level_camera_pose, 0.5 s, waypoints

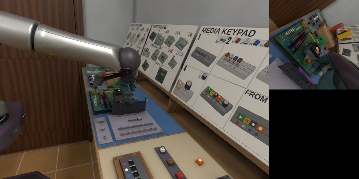R -6 291 598, 30 94 18, -35 -7 93, 25, tips 14 27 125, 24 67 125, 6 67 125, -10 40 66, -22 39 60. Base. Camera 372, 2 38 92, 100 -6 0
R498573399530594518465493593025t500500500i500500500m500500500r500500500l500500500 B500500500

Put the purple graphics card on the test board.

R499577399t500501500
